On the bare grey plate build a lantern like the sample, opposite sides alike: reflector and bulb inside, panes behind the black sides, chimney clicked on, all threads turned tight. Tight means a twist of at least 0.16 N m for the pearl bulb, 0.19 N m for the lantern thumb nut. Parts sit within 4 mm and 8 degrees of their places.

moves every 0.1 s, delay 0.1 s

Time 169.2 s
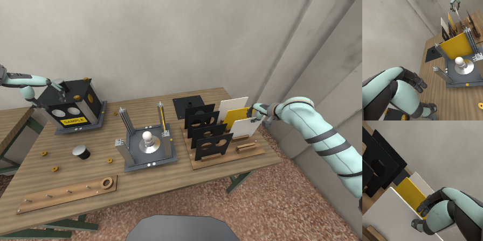C548 R581612354496599517478483596015t512525604i517553605m503553605e618590260 L397569333500600500440500420034t513484604i518437606m503438605e369526244 E502542

Rt500504500i500495500m500495500
R500499499t500504500i500495500m500495500
Rt500504500i500495500m500495500
Rt500504500i500494500m500495500
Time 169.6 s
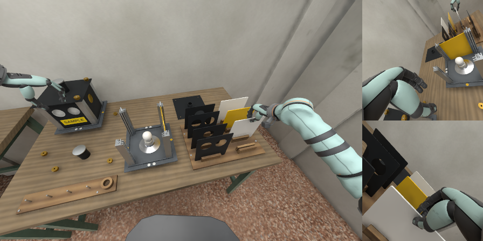C548 R581613354496599517478483596003t512531604i517547606m503546605e617591259 L397569333500600500440500420034t513484604i518437606m503438605e369526244 E502542

hold
Rt502516494i499489495m500495497
Rt505531482i498480488m501490493
R501497499t507541470i498473481m501486490
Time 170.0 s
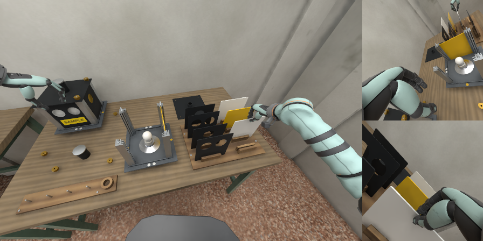C548 R581613354497599517478483596000t513532604i517543605m503543605e617591260 L397569333500600500440500420034t513484604i518437606m503438605e369526244 E502542

R501487499
R500475499t506538472i497472481m500484490e502492506
R500464498
R500455499
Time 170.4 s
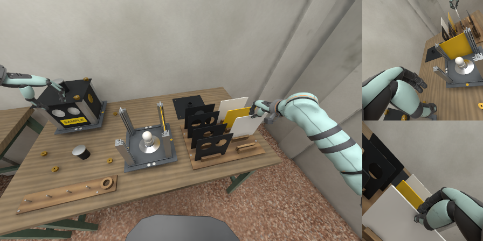C548 R581606354496599517478483596000t513535603i518543605m503544605e618589260 L397569333500600500440500420034t513484604i518437606m503438605e369526243 E502542

R500451499
R500450499
R500450499
R500451499
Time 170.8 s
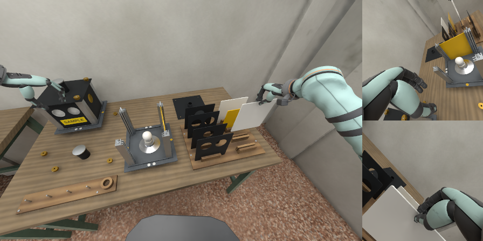C548 R581588354497598517478483596000t513535603i518543605m503544605e621577265 L397569333500600500440500420034t513484604i518437606m503438605e369526243 E502542

R500454499500500501500e500476512
R501457498e498479511
R501467499
R500478499
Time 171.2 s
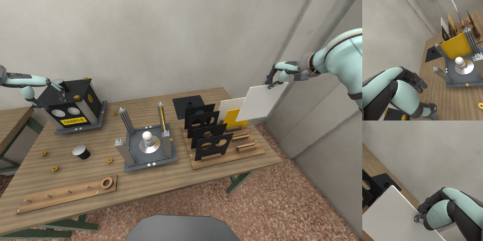C548 R581568354496599517478483596000t513535603i518543605m503544605e622566270 L397569333500600500440500420034t513484604i518437606m503438605e369526243 E502542

R500489499
hold
hold
hold
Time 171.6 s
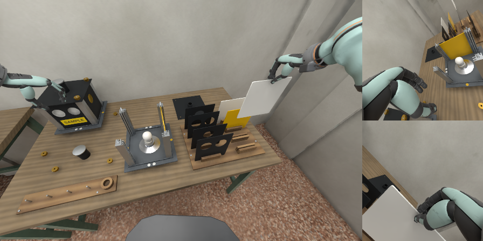C548 R581563355496599517478483596000t513535603i518543605m503544605e621563272 L397569333500600500440500420034t513484604i518437606m503438605e369526244 E502542

hold
R494497496
R486495494
R474492492
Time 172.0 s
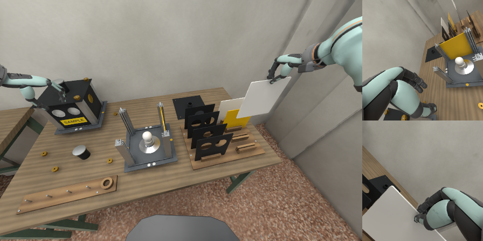C548 R579562354496598517478483596000t513535603i518543605m503544605e621562272 L397569333500600500440500420034t513484604i518437606m503438605e369526243 E502542

R463490489
R455489487
R451488485501500500500e484490522
R450488485e481489524
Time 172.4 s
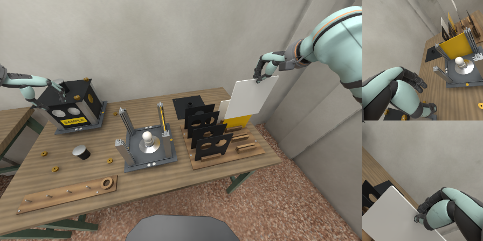C548 R562559350496598517479483596000t513535603i518543605m503544605e618558277 L397569333500600500440500420034t513484604i518437606m503438605e369526243 E502542

R450488485e478486525
R450487485e475483525
R449488484e472482525
R449490484
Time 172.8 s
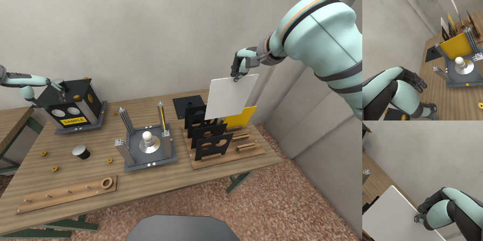C548 R540554343497598518479482596000t513535603i518543605m503544605e609552288 L397569332500600500440500420034t513484604i518437606m503438605e369526243 E502542

R450492484
R450494485
R449496485e459485520
R449497484501499501500e459487517
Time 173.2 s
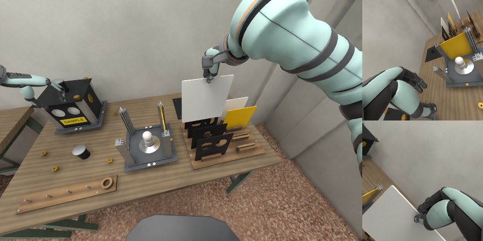C548 R517551337497598518479482596000t513535603i518543605m503544605e595542298 L397569332500600500440500420034t513484604i518437606m503438605e369526243 E502542

R450498484e456487514
R450498484e455486511
R450498484e454487508
R450497484e453489505
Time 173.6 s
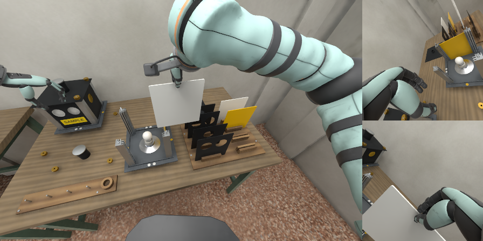C548 R497551332497598518478481596000t513535603i518543605m503544605e575535304 L397569332500600500440500420034t513484604i518437606m503438605e370526243 E502542

R450498484t507537474i497471481m502483490
R453500485
R457501487
R467505489
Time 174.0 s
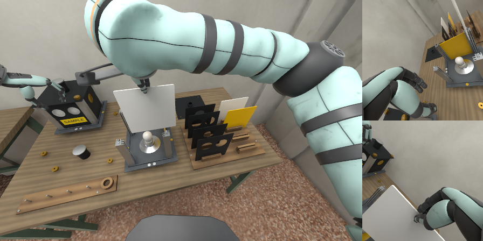C548 R472552325497598518478481596000t513535603i518543605m503544605e554529305 L397569332500600500440500420034t513484604i518437606m503438605e370526243 E502542

R478508492e476507498
R489509496e487510500
R496508498e494509501
R500503498501500501500
